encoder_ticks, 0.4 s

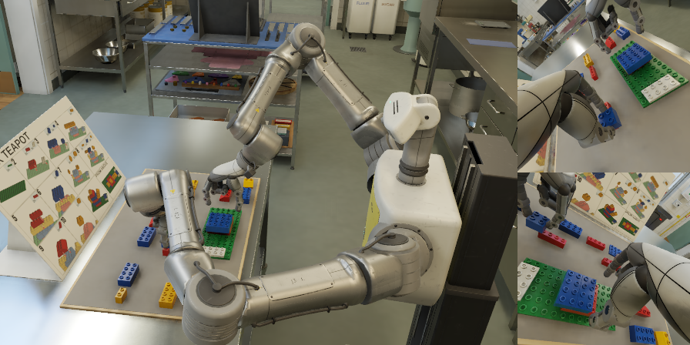R joints 129 50 -111 118 -98 63 -75, 527 -72 930, 1 1 -100, 98 -17 0, 48, tips 11 7 134, 16 94 135, 7 47 74, -11 45 65. L joints 80 56 -60 104 108 -64 -22, 630 88 917, 1 0 -100, -9 100 0, 14, tips 15 -29 134, 17 -71 135, 7 -47 76, -11 -43 68. Torso joints 547. Base. Camera 241 1046 1702, 14 -85 -50, -98 -18 3
3516,2619,784,3390,935,2769,1190,48,11,7,134,16,94,135,7,47,74,-11,45,65,2962,2683,1364,3229,3277,1315,1803,14,15,-29,134,17,-71,135,7,-47,76,-11,-43,68,547,0,0,2048

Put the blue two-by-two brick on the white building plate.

3543,2632,728,3386,1018,2898,1384,47,11,9,134,17,95,135,7,47,80,-11,44,71,2951,2730,1360,3447,3213,1373,1977,0,17,-50,128,19,-49,128,7,-47,71,-11,-45,63,547,0,0,2048
